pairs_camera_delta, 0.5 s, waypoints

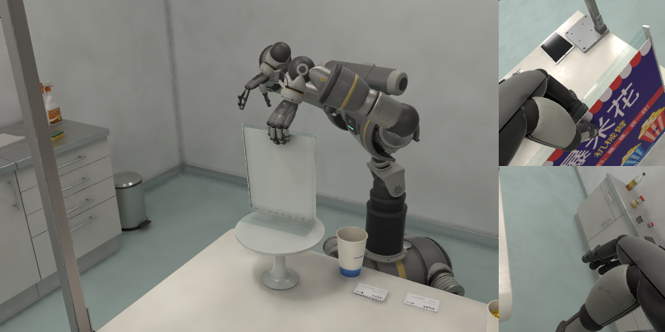R 21 -214 1699, 4 92 38, -98 11 -18, 81, tips 13 -10 103, 18 89 104, 3 90 105, -11 90 102, -24 88 86. L 79 -76 1347, 6 77 64, 63 -52 57, 0, tips 15 -33 104, 17 -46 106, 5 -43 105, -10 -40 102, -23 -39 91. Camera 930, -4 -92 -38

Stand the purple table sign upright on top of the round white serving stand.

R: position x=+0 y=+0 z=+0 | L: position x=-12 y=+25 z=-16 rotation rx=+0.1 ry=+0.0 rz=-0.1 thumb thumb_x=-6 thumb_y=-34 thumb_z=-22 index index_x=-2 index_y=+24 index_z=-14 middle middle_x=-1 middle_y=+10 middle_z=-6 ring ring_x=+0 ring_y=+3 ring_z=-2 little little_x=+0 little_y=+0 little_z=+0
